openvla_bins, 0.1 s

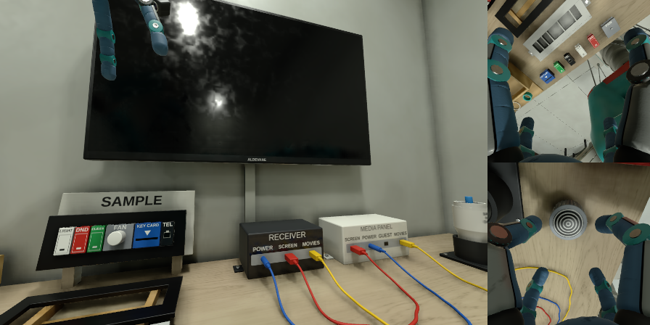R 595 138 301, 1 100 -10, -44 -8 -89, 74, tips 0 -44 123, 43 0 123, 0 44 123, -43 0 124. L -160 -130 152, 0 100 -9, 95 3 32, 126, tips 0 73 123, 73 0 123, 0 -73 123, -73 0 123. Base. Camera 218, 0 -100 9

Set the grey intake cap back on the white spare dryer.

128 136 127 128 125 128 150 128 128 128 128 128 128 128 128 128 128 128 128 128 128 128 128 128 128 255 128 128 128 128 128 128 128 128 128 128 128 128 128 128 128
